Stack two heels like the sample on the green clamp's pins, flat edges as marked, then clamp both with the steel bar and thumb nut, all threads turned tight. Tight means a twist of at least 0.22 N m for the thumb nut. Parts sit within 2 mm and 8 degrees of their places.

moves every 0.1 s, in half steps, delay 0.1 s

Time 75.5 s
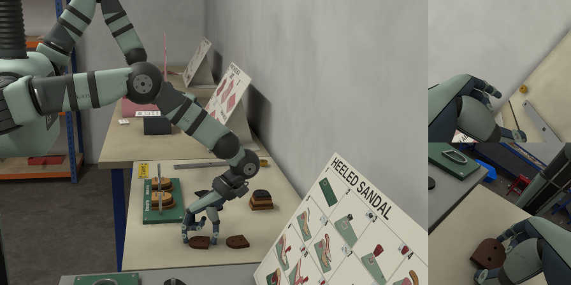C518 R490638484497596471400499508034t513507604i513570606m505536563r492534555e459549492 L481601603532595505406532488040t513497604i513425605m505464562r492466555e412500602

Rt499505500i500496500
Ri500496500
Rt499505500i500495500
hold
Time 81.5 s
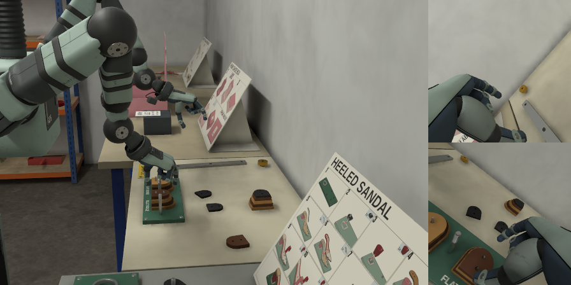C518 R465619526499596527599498513039t513504605i512574606m505538555r492535549e448520469 L481601603532595505406532488040t513497604i513425605m505464562r492466555e412500602

R577516427477492467500r500499504e509542434
R584536423473490472500m500500503
R586538419470490481500
R586536422466490490500
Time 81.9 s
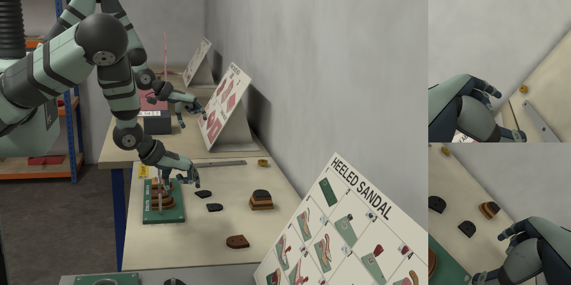C518 R481620511518598512596480521041t513503605i512575606m505536561r492534555e447525455 L481601603532595505406532488040t513497604i513425605m505464562r492466555e412500602

R583534425464490499500
R585534429462490507500
R580532432461490512500
R564524447467492511500
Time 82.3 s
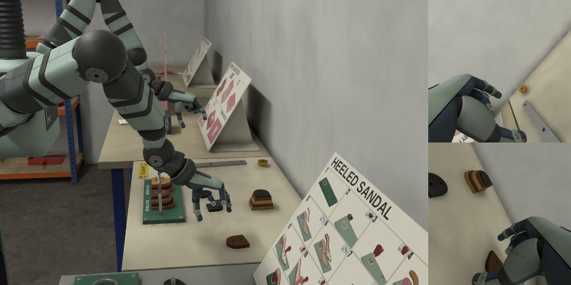C518 R500628494519597488594486532041t513503605i512575605m505536562r492534555e448530451 L481601603532595505406532488040t513497604i513425605m505464562r492466555e412500602

R544516464476496507500
R521508480
R505500492496500500500
Re502506496
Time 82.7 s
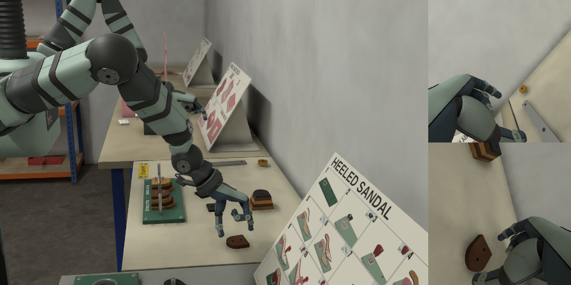C518 R511632485514595471593498537041t513503605i512575605m505536562r492534555e451531456 L481601603532595505406532488040t513497604i513425605m505464562r492466555e412500602

hold
hold
hold
hold
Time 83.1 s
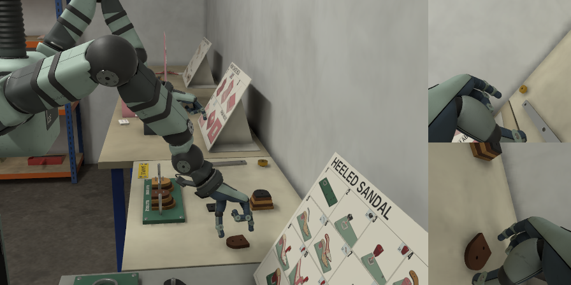C518 R511632485514595470593498538041t513503605i512575605m505536562r492534555e451532455 L481601603532595505406532488040t513497604i513425605m505464562r492466555e413499602

R497498502
R498498504
hold
hold
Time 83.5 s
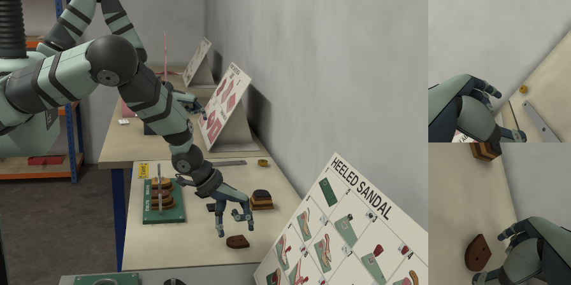C518 R511632485514595470593498537041t513503605i512575605m505536562r492534555e451532455 L481601603532595505406532488040t513497604i513425605m505464562r492466555e412499602

hold
R496510498500506500500
R496522498500510500500
R496528498500508500500
R497524499i500499500
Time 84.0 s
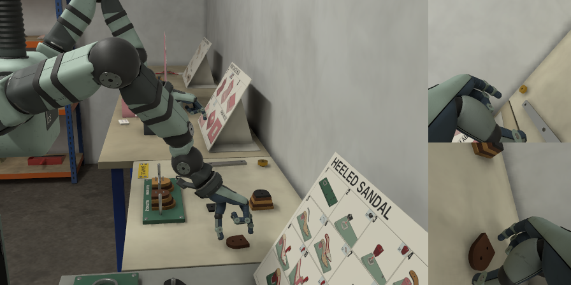C518 R510634485513595470594498534041t513503605i512575605m505536562r492534555e452534457 L481601603532595505406532488040t513497604i513425605m505464562r492466555e412499602

R497516499t499504500i500496500
R498508501
Rt500504500i500496500
R499504498t501504500i500496500
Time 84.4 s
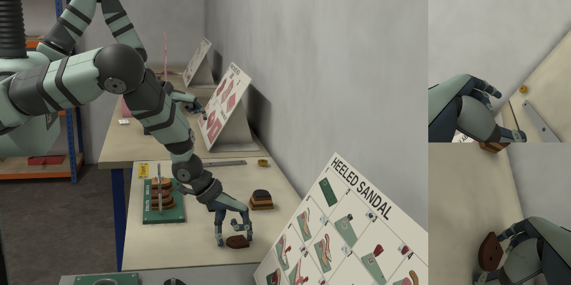C518 R510638485512595470595498533039t512503604i513572605m505536562r492534555e454536458 L481601603532595505406532488040t513497604i513425605m505464562r492466555e412499602

Rt501504500i500496500
Ri500495500
R499504498502500499500t501505500i500495500
Rt502505500i500495500
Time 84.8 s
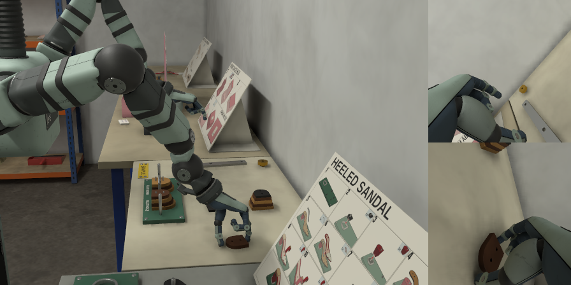C518 R510638485512595470595499533036t511504604i512568606m505536562r492534555e454536458 L481601603532595505406532488040t513497604i513425605m505464562r492466555e413499602

Rt502506500i500495500
Ri500494500
Rt502506501i500494500
Rt502502501i501498500
Rt502507500i501494499m500500499
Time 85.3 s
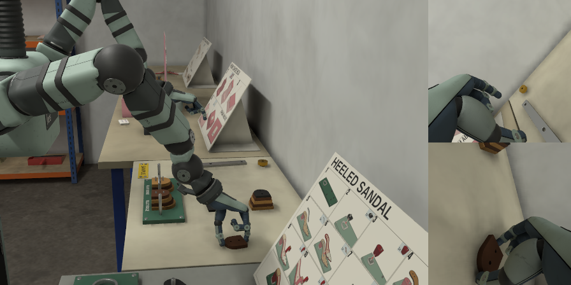C518 R510638485512595470595498533032t510506604i512564606m505536562r492534555e454536458 L481601603532595505406532488040t513497604i513425605m505464562r492466555e413499602

R498504497t503513500i502489498m500500497r500500498
Rt503517498i502485496
Ri502486497m500500497r500500497
Rm500500497
